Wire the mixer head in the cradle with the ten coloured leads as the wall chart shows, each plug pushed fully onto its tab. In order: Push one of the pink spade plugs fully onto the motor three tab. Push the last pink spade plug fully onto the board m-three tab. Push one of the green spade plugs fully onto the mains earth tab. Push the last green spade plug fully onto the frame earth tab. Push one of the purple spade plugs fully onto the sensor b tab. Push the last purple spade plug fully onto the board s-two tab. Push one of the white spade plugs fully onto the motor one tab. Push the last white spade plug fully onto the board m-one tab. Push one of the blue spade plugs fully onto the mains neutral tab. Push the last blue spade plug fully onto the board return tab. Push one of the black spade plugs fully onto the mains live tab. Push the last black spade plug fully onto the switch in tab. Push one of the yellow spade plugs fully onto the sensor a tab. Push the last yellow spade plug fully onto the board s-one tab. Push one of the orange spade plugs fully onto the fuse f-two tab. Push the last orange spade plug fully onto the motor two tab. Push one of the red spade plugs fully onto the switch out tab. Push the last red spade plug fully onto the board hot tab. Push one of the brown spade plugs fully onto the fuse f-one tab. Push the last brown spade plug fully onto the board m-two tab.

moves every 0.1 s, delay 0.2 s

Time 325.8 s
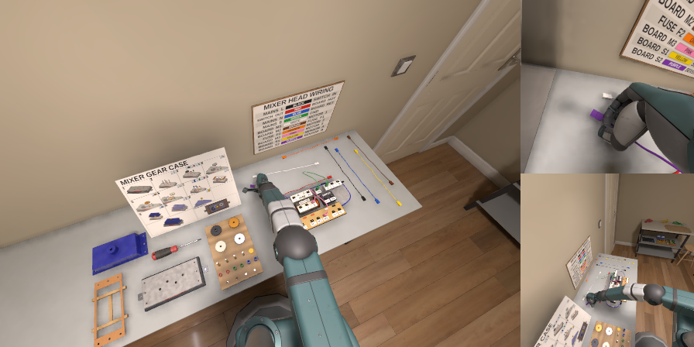C558 R498733376470595506520500598000t517540607i519552609m506543572e524625279 E582558

Rm500500497
Rm500500497
Rm500500497
Rm500500497
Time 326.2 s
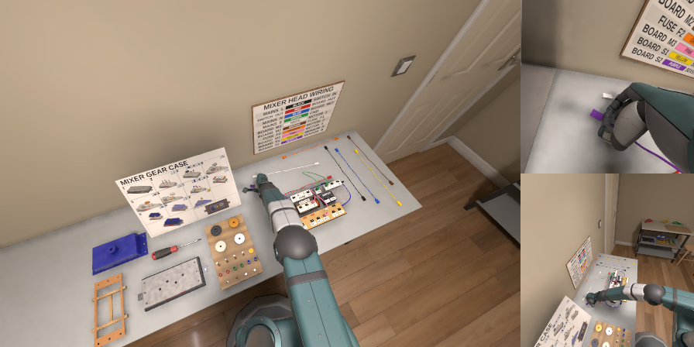C558 R498733376470595506520500598000t518540607i519552609m506544568e524625279 E582558

R500499500m500500497
R500493500m500501498
R500486499m500501498
R501479499
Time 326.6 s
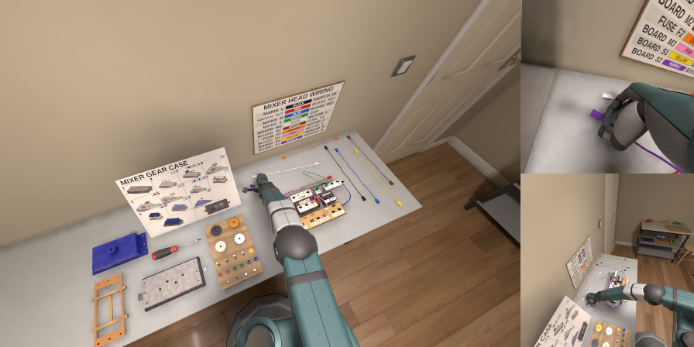C558 R498732376470595507520500598000t518540607i519552609m506544564e524624279 E582558

R503475499m500501499
R504474499
R504476499499501500500
R504479499
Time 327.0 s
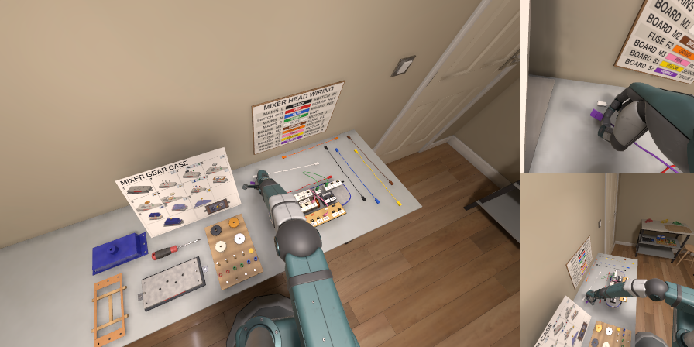C558 R499723376470595507520499598000t518540607i519552609m506545563e524616280 E582558

R504483499
R503487499
R502491499
R501495500
